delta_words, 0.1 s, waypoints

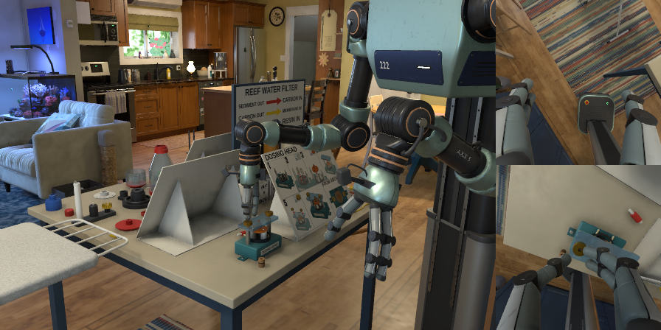R 7 448 1196, 0 100 0, 21 0 98, 19, tips 0 -19 144, 12 15 145, -12 18 147. L 177 324 689, -33 94 -10, -31 0 95, 126, tips 0 75 145, 12 -74 147, -12 -74 147. Base. Camera 1386, 0 25 97, 100 -1 0

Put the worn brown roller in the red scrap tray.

R right 8 up 12 near 7 ccw 12 open 2t500499501i500503501m500500500 L right 0 tipaway 0 B499500500
